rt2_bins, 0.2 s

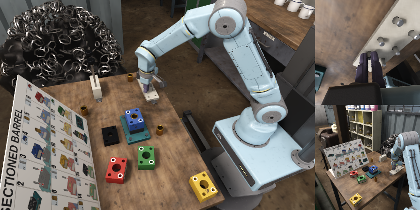R 463 -311 32, 0 -1 -100, -72 -70 0, 6. Base. Camera 702 363 667, -29 -64 -72, -93 35 7

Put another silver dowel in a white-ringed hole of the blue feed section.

0 128 129 137 128 128 128 255 128 128 128
